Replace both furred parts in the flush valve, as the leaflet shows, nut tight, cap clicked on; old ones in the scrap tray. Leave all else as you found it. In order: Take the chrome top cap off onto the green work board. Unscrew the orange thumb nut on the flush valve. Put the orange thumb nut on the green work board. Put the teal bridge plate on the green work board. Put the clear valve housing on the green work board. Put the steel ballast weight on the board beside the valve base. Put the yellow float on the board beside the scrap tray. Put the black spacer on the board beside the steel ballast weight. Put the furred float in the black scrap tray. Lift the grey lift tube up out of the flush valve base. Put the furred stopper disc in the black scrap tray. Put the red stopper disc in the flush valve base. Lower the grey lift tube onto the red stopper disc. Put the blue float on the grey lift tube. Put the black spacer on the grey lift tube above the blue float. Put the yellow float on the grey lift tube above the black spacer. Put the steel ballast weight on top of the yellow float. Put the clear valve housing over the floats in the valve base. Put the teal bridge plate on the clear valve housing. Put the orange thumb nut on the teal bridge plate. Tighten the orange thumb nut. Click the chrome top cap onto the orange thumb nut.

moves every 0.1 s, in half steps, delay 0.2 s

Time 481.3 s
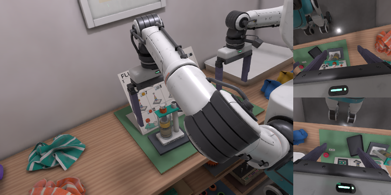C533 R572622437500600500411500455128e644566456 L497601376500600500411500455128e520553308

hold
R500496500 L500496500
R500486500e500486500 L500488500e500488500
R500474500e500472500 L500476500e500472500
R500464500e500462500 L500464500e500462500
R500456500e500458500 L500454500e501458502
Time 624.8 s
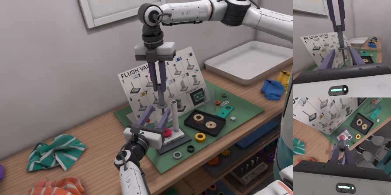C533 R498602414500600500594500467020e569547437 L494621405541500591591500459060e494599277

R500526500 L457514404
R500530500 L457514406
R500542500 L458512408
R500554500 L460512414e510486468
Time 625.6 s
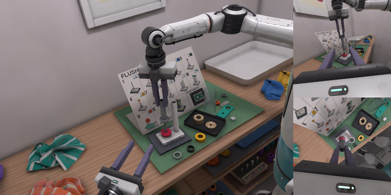C533 R498624414500600500594500467020e568557441 L478625369541500591591500459060e498594260

R500552500
R500530500
R500510500
R500502500
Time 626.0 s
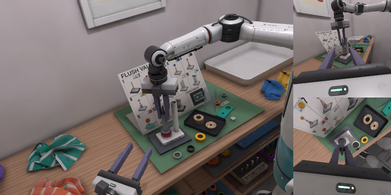C533 R498636414500600500594500467020e568562442 L477626369541500591591500459060e498594260

R500500500
hold
R500500500500500500510
hold
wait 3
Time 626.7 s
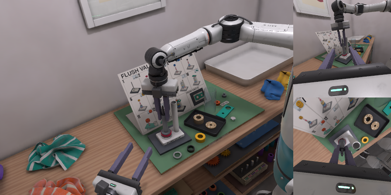C533 R498636414500600500594500467030e568563442 L477626369542500591591500458060e498594260

hold
R500482500 L499500498
R500460500
R500430500
R500410500500500500531
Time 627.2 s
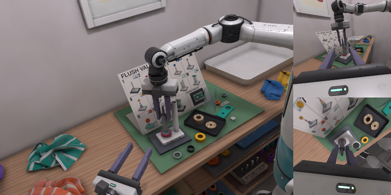C533 R498633414500600500594500467030e568561442 L477626369542500591591500458060e498594260

R502412501
R507430511504498499500
R521460538513494494500
R536484565521490492500
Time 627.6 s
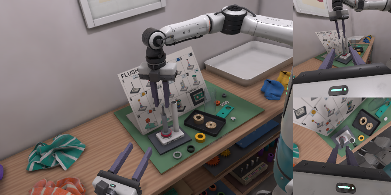C533 R499616414500600500594501467047e569552440 L477626369542500591591500458060e498594260

R550494582519482495500
R558494592513474496500
R563494593510472497500
R565494592508472498500
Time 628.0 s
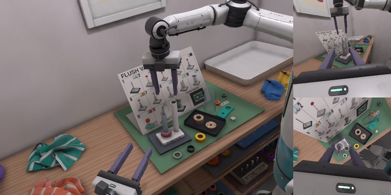C533 R507611429502599513598501478061e578549449 L477626369542500591591500458060e498594260

R564492590508470498500
R562492591508470500500
R562492591508472500500e584498543
R562492589508472500500e585502537
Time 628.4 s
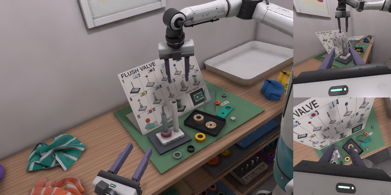C533 R521610449499598520600501500061e595548461 L477626369542500591591500458060e498594260

R562492589508472500500e588508532
R562494591506472500500e588512527
R562492589506472500500
R562492589507472502500
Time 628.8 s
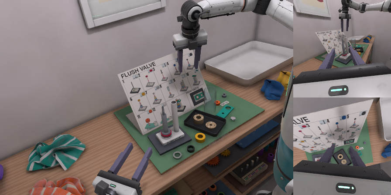C533 R535608469494597525598500522061e615550469 L477626369541500591591500459060e498594260

R562494589507472502500
R560494589507472502500
R560492589509472502500
R559492587509472504500
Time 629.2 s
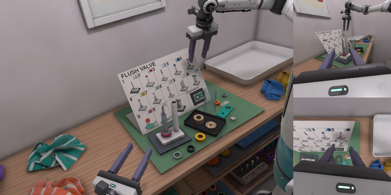C533 R549607488487595527591501542061e634555471 L477626369542500591591500458060e498594260

R555500587507472504500
R546514585508472506500
R519544576510472508500
R493572566513474511500
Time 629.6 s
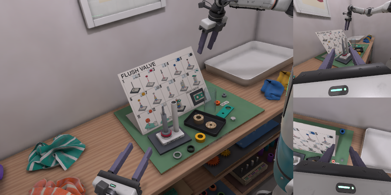C533 R561606507478593528580501561061e649561470 L477626369542500591591500458060e498594260

R479586560514476513500
R474590555514476513500
R466590549512474515500e490516503
R458588543511472516500e481514505
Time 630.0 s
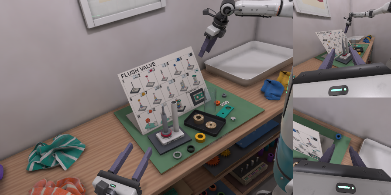C533 R560622522465588531566500575061e652567469 L477626369541500591591500459060e498594260

R444580530511470518500e467516509
R432574517511468518500e455522508
R427574508509470518500e446534509
R432574500507472517500
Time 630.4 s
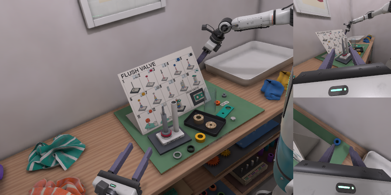C533 R549642531446580527545500589061e645570471 L477626369541500591591500459060e498594260

R449562495505480511500
R469544494504490507500
R486522494501496504500
hold
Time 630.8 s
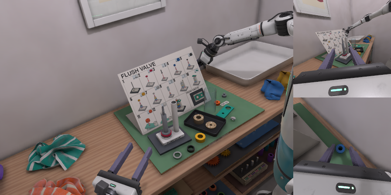C533 R538654531436574522532500595061e636579472 L477626369541500591591500459060e498594260

R498500499
hold
hold
hold
R500514500
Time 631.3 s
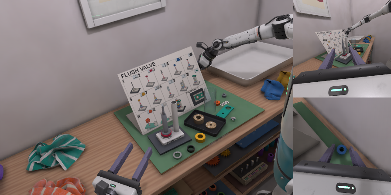C533 R538656530435573521531500595061e636579472 L477626369542500591591500458060e498594260

R500530500
R502536499
R502530499
R500518500
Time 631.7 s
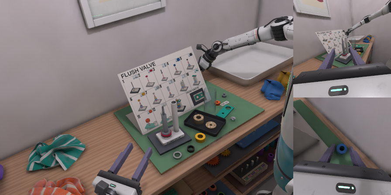C533 R538662530435573521531500595061e634582471 L477626369541500591591500459060e498594260

hold
hold
R502500499500500500482
hold
hold
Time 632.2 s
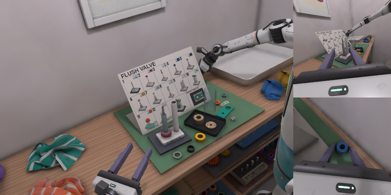C533 R538663530435573521531500595061e634583471 L477626369541500591591500459060e498594260

hold
hold
hold
R499484502500498500500
R497462505
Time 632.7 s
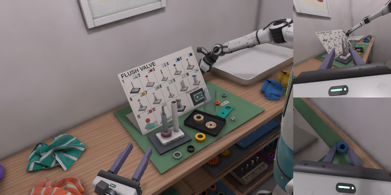C533 R538663530435573521531500595046e634583471 L477626369541500591591500459060e498594260

R492432510500496500500
R489412513500492500500
R486398516500490500500
R487394514500490500500
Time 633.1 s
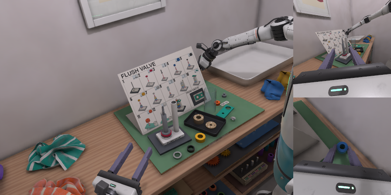C533 R537653532435573519529500596046e634579472 L477626369542500591591500458060e498594260

R484394509500490500500
R482396503500490500500
R479396491500490500500
R478398479500490500500
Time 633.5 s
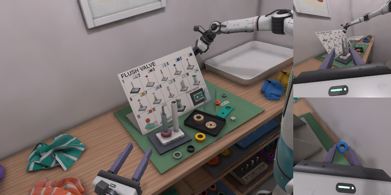C533 R534630535433573514521500598046e632572473 L477626369542500591591500458060e498594260

R474402466500490500500e495458495
R472408452500492500500
R471414440500492500500
R469422432500490500500
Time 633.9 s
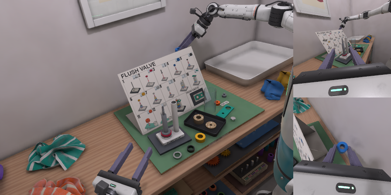C533 R528608529433573510514500599046e630563472 L477626369542500591591500458060e498595260

R467432426500490500500
R468436420498490501500
R468440413498490501500
R467444412500490500500
